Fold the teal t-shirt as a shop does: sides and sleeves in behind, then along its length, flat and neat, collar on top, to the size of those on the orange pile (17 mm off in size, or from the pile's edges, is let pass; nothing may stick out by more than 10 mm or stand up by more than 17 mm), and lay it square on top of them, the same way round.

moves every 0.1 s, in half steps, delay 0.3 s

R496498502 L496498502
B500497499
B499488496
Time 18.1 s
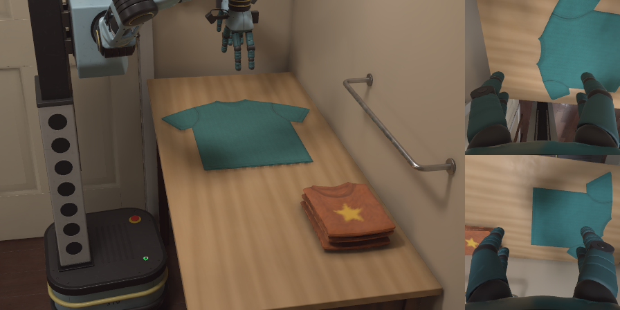C531 R510659642500600500470500595112t519434631i519566631m481566631r481434631e447610598 L504677735500600500530500405112t519566631i519434631m481434631r481566631e450633788

R499500499 L499500499 B499476493
B498464490
B498455487
B497448484
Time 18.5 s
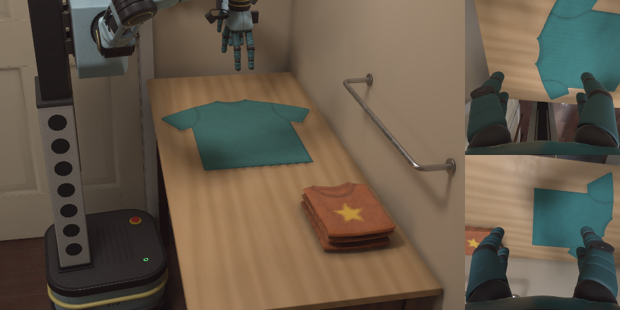C531 R510658637500600499471500596112t519434631i519566631m481566631r481434631e447610592 L505677731500600499529499404112t519566631i519434631m481434631r481566631e452633783

B497445483
B496444483
B497447484
B497452486
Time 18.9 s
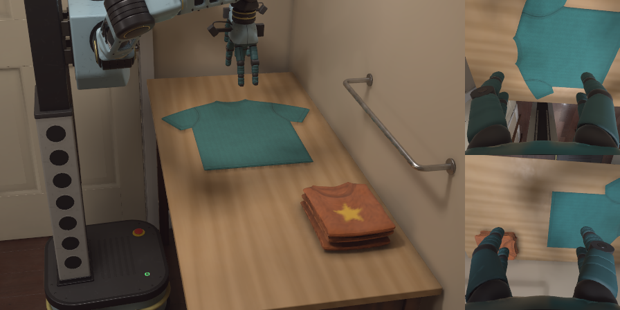C531 R513659610500600500475500597112t519434631i519566631m481566631r481434631e448610569 L512677703500600500525500403112t519566631i519434631m481434631r481566631e461633759

B498460488
B498470491
B499482495
hold
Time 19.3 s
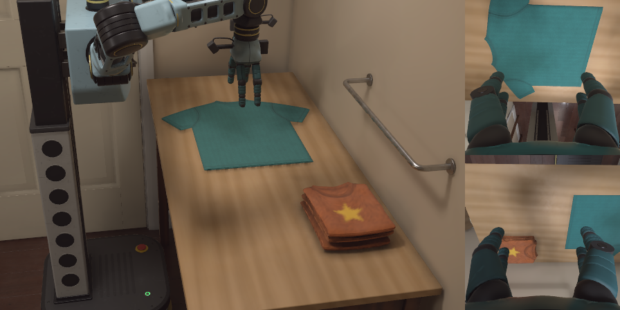C531 R513659584500600501479499598112t519434631i519566631m481566631r481434631e447609547 L517677677500600500521501402112t519566631i519434631m481434631r481566631e468633736

hold
hold
hold
hold
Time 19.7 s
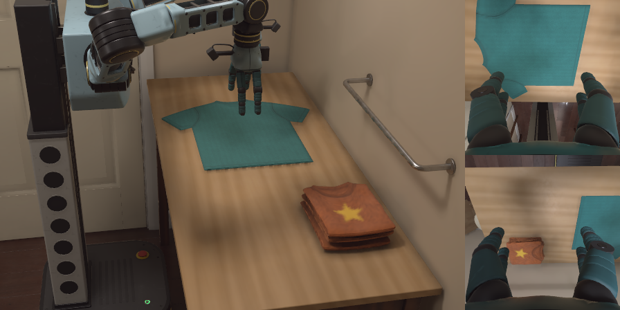C531 R513659580500600500480500598112t519434631i519566631m481566631r481434631e447609542 L517677673500600500520500402112t519566631i519434631m481434631r481566631e469633732

hold
hold
hold
hold
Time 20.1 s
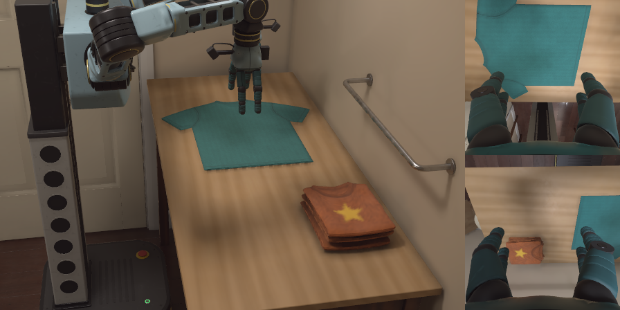C531 R513659579500600500480500598112t519434631i519566631m481566631r481434631e446610542 L518677672500600500520500402112t519566631i519434631m481434631r481566631e470633731

hold
hold
hold
hold
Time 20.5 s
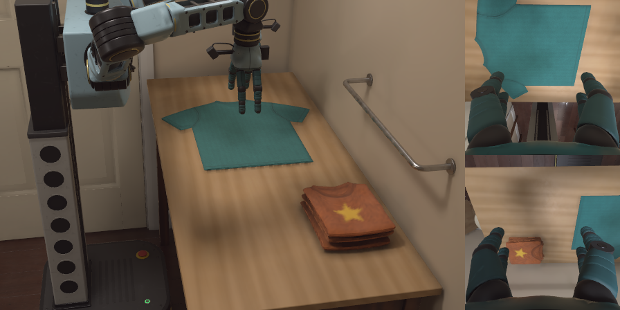C531 R513659579500600500480500598112t519434631i519566631m481566631r481434631e447609542 L518677673500600500520500402112t519566631i519434631m481434631r481566631e470633731

R497500503e504492498 L497500503e501494501
Re505484497 Le503490503
Re505478494 Le503484503
Re507472493 Le504480504
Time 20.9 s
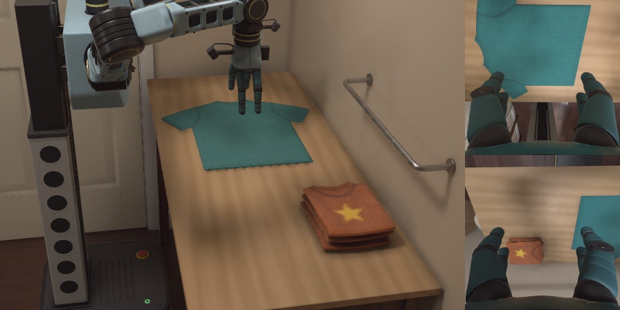C531 R513659579500600500480500598112t519434631i519566631m481566631r481434631e447609542 L518677672500600500520500402112t519566631i519434631m481434631r481566631e470633731

Re507468493 Le503476505
Re508464491 Le503472505
Re508462491 Le503470505
Re508460491 Le504470504
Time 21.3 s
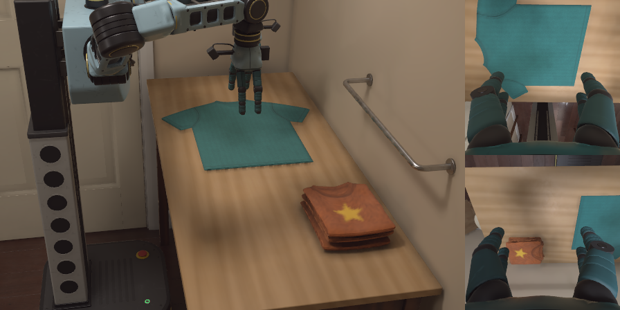C531 R514659579500600500480500598112t519434631i519566631m481566631r481434631e447605541 L518677672500600500520500402112t519566631i519434631m481434631r481566631e470630732

Re509458492 Le504470504
Re511458494 Le503470503
Re510462495 Le503470503
R496498502e510466495 Le503474500
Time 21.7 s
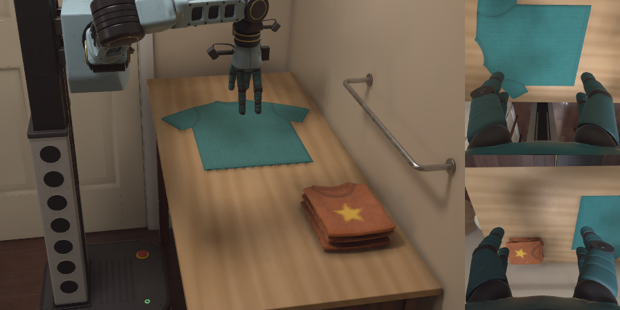C531 R514659579500600500480500598112t519434631i519566631m481566631r481434631e448599539 L518677672500600500520500402112t519566631i519434631m481434631r481566631e470625733

Re508470497 Le503478500
R496496502e507474498 Le503482500
Re506482500 L496498502
hold
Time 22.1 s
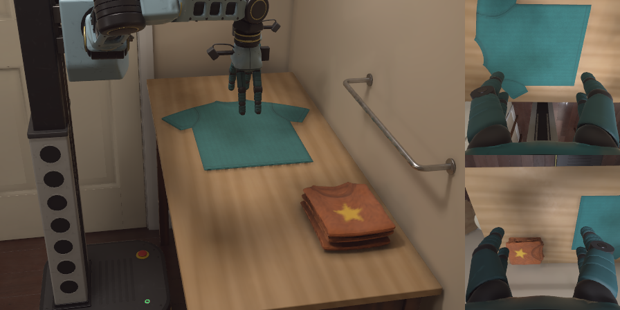C531 R513659579500600500480500598112t519434631i519566631m481566631r481434631e449594538 L518677672500600500520500402112t519566631i519434631m481434631r481566631e471621733

hold
hold
hold
R497498500
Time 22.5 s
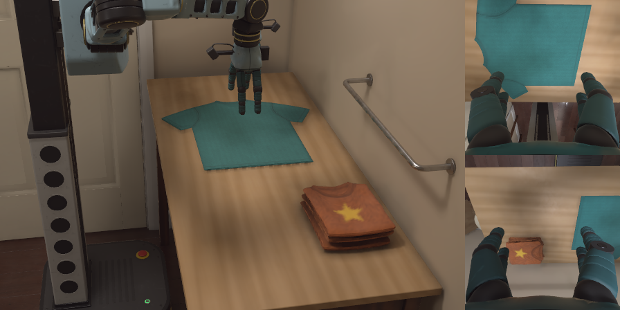C531 R513659579500600500480500598112t519434631i519566631m481566631r481434631e450592538 L517677672500600500520500402112t519566631i519434631m481434631r481566631e471619733

R496502496
R494510486503500500500
R490522478508500500500
R487536470513498501500e481552464
R483556471517494502500e481572459
R478574486521488503500e485594457
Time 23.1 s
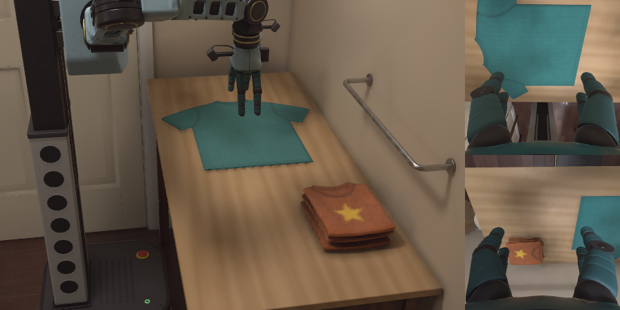C531 R513661577500600502480498598112t519434631i519566631m481566631r481434631e448594536 L517677673500600500520500402112t519566631i519434631m481434631r481566631e471619733

R475592510524480503500e494612462
R474604544527468503500e508630470
R474610584527454503500e530638481
R473608623527440500500e554644500
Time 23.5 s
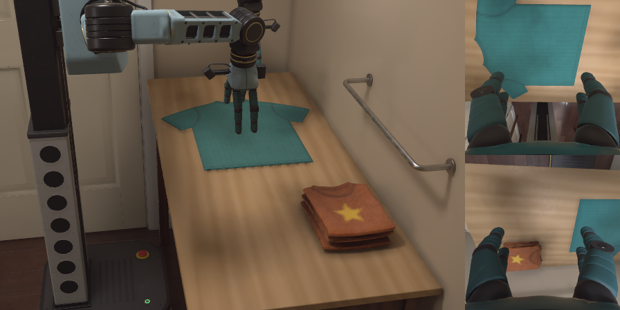C531 R510671574498599513476487596112t519434631i519566631m481566631r481434631e445606530 L517677672500600500520500402112t519566631i519434631m481434631r481566631e471619733

R470598658524426497500e576636520
R465584678518414492500e597612541
R460566687510404485500e614586561
R452550680503396479500e624556578
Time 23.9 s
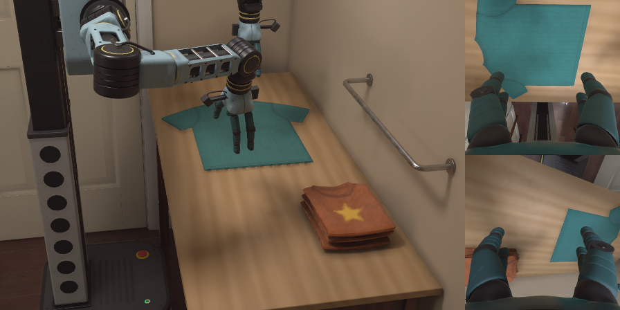C531 R506690593490596527446472579112t519434631i519566631m481566631r481434631e451628528 L517677672500600500520500402112t519566631i519434631m481434631r481566631e471619734

R450538662496396475500e623526585
R450530632490398472500e614504591
R455524602483406471500e604478590
R464522570480416471500e587464583
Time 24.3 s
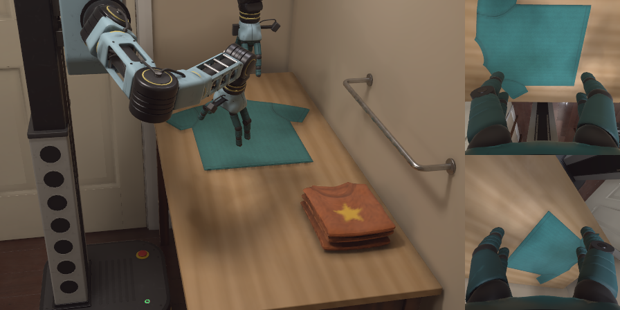C531 R500698618485596524414476544112t519434631i519566631m481566631r481434631e469640539 L517677673500600500520500402112t519566631i519434631m481434631r481566631e471619734

R473518546479428473500e570462575
R482514527480442477500e552464562
R490510515483458483500e537470546
R495506506489474488500e523476534
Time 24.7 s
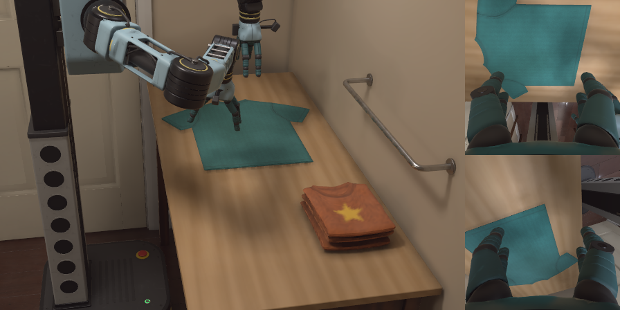C531 R494703632494600507400494496112t519434631i519566631m481566631r481434631e484636552 L517677673500600500520500402112t519566631i519434631m481434631r481566631e471619733

hold
R497500500497494497500
hold
hold
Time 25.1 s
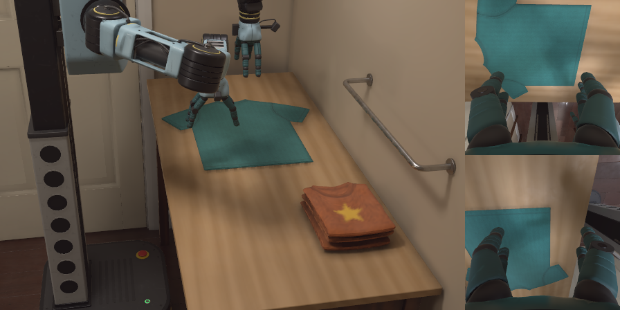C531 R493704633500600500402500481112t519434631i519566631m481566631r481434631e489632558 L517677673500600500520500402112t519566631i519434631m481434631r481566631e471619733

hold
hold
hold
R496498502
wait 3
Rt500508500i500492500m500492500r500508500 L495502503500496500500t500492500i500508500m500508500r500492500
R497502500t500512500i500488500m500488500r500512500 L488506505500490500500t500488500i500512500m500512500r500488500
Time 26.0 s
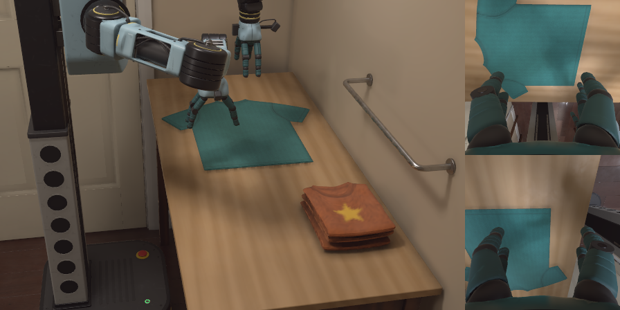C531 R493704633500600500402500480112t519434631i519566631m481566631r481434631e489632558 L517677673500600500520500402112t519566631i519434631m481434631r481566631e471619733

R497504500t500511500i500489500m500489500r500511500 L481514510500482500500t500488500i500512500m500512500r500488500
R497508503t500511499i500489499m500489499r500511499 L475518513500476500500t500489500i500511500m500511500r500489500
R497512503t500511500i500489500m500489500r500511500 L467526516500468500500t500489500i500511500m500511500r500489500
R499514501t500511500i500489500m500489500r500511500 L461530519500462500500t500489500i500511500m500511500r500489500
R497514500t500512500i500488500m500488500r500512500 L457534521500456500500t500489500i500511500m500511500r500489500
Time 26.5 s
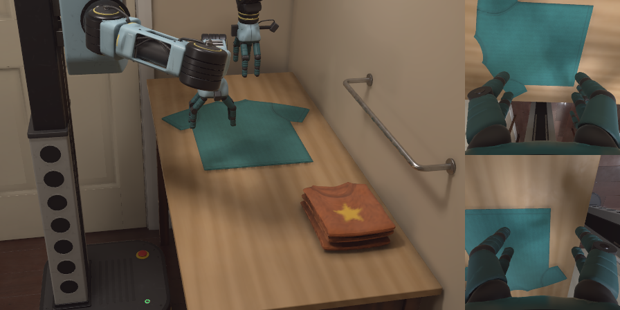C531 R493704633500600500402500480090t519447631i519554631m481554631r481446631e489632558 L515679673500600500527500404090t519553631i519447631m481447631r481554631e470619735

R497514500t500512500i500489500m500489500r500511500 L454534521500454500500t500489500i500511500m500511500r500489500
R497516500t500512500i500489500m500489500r500511500 L454536521500454500500t500489500i500511500m500511500r500489500
R497516500t500512500i500488500m500488500r500512500 L454536521499454501500t500488500i500511500m500511500r500489500
R497516500t500510500i500488500m500488500r500512500 L454536521499454501500t500489500i500512500m500512500r500488500
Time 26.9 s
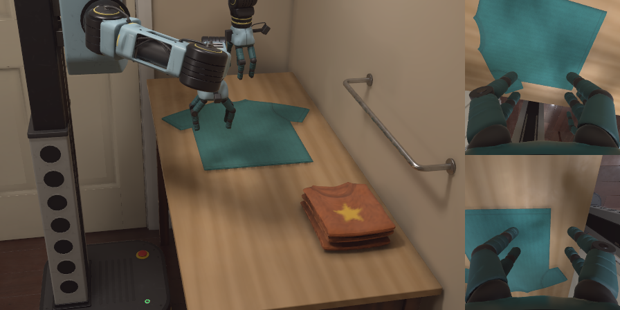C531 R493706633500600500402500480066t519460631i519542631m481542631r481458631e489633559 L510683676500600500545500411067t519541631i519457631m481457631r481543631e468621740

R499516501t500505500i500490500m500490500r500510500 L454536521500454500500t500494500i500511500m500511500r500489500
R499516501t500504500i500494500m500494500r500506500 L454536521501454501500t500496500i500506500m500506500r500494500
R497516500t500503499i500496499m500496499r500504499 L454536521501454501500t500497499i500503499m500503499r500497499
R497516500t500508498i500491497m500491497r500509497 L454536521499454501500t500493499i500508498m500508498r500492498
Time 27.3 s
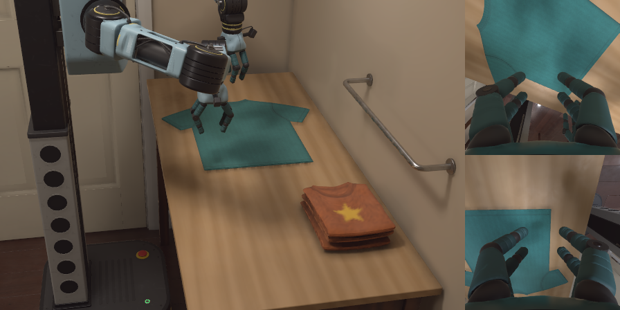C531 R493709633499600500402499480040t519473631i519529631m481529631r481471631e489634559 L504689679500600500566499425041t519527631i519470632m481470632r481530632e465623746

R497516500t500501500i500499500m500499500r500501500 L454536521500454500500t500499500i500502500m500502500r500498500
R499516501 L454536521500454500500
R500516500t500496501i500503501m500503501r500497501 L454536521500456500500
R499516499 L454536521499456501500i500499500m500499500r500501500
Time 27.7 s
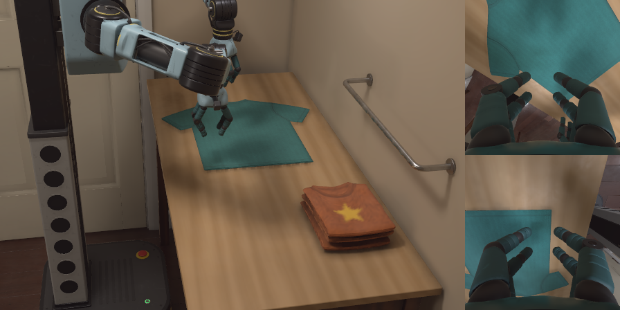C531 R493712633499600500402499480026t519480630i519521630m481521630r481479630e489636560 L496695683500600500584500446027t519521631i519478631m481478631r481522630e462625750

R497516500t500499500 L454536521500454500500
R497516500 L454536521501454501500
R497516500 L453536520501454501500
R499514499 L456534520500454500500e481512518
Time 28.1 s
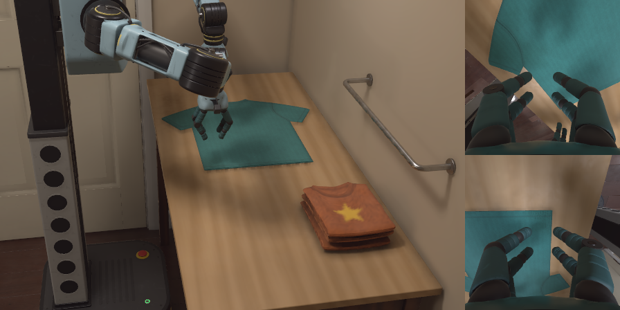C531 R493715633499600500402499480032t519476631i519524631m481524631r481476631e489637560 L489701686501600499595499468031t519524631i519476631m481476631r481524631e459628754

R499514499 L454536521500454500500
R497514500 L454536521500454500500
R497516500 L454536521499454501500
R497516500 L454536521499456501500
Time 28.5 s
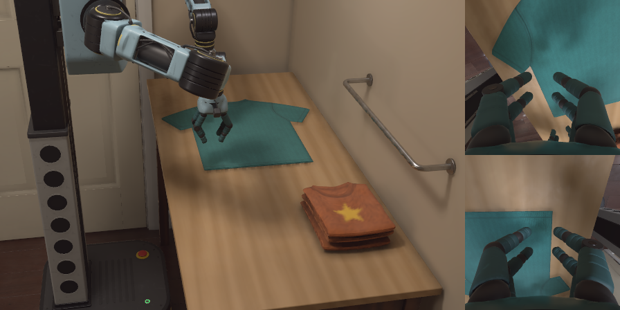C531 R493717633500600500402500480032t519476631i519524631m481524631r481476631e489638560 L483707689501600500600499493031t519524631i519476631m481476631r481524631e456631758

R499516501 L454536521500454500500
R499516501 L454536521500454500500
R499516499 L456536520500454500500
R499516499 L456536520500454500500
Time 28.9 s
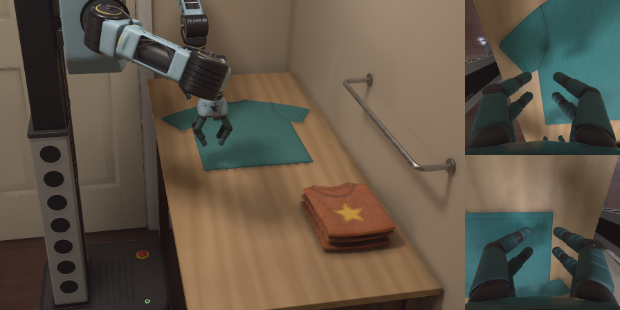C531 R493720633500600500402500480032t519476631i519524631m481524631r481476631e489639561 L477712692500600499599500515031t519524631i519476631m481476631r481524631e451634761

R499516499 L456536520501456501500
R497516500500500497500 L453536520501454501500
R497516500 L456534520500456500500e473516516
R497514500 L459532519500458500500
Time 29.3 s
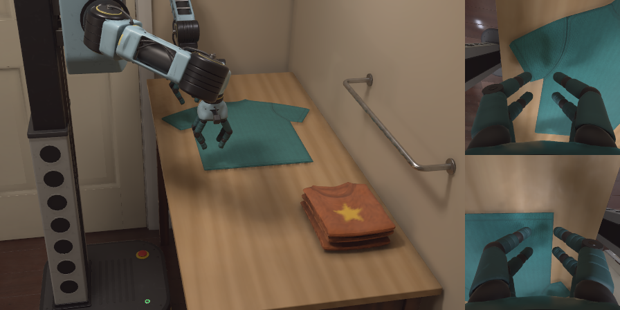C531 R493722633500600500402500480032t519476631i519524631m481524631r481476631e489640562 L470718695500600500592500539031t519524631i519476631m481476631r481524631e447638764

R500512500 L464528516500464500500
R500508500 L471522512500472500500
R499506499 L478516507500480500500
R499504499 L485510505500486500500
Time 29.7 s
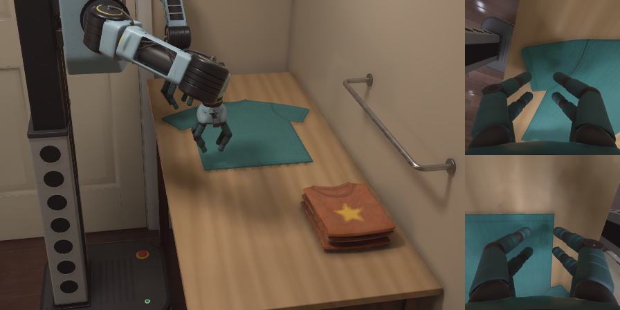C531 R493725633501600500402500480032t519476631i519524631m481524631r481476631e489642562 L463723699500600500580500559031t519524631i519476631m481476631r481524631e442640767

hold
hold
hold
hold
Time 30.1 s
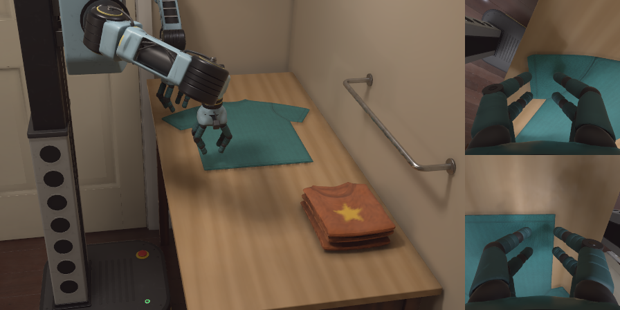C531 R493726633501600500402501480032t519476631i519524631m481524631r481476631e489642562 L460726700500600500573500568031t519524631i519476631m481476631r481524631e440642768

hold
hold
hold
R497500497
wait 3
R499504499 L499504499
R500510497 L500510497
R500518497 L500518494
R501524496 L501524493
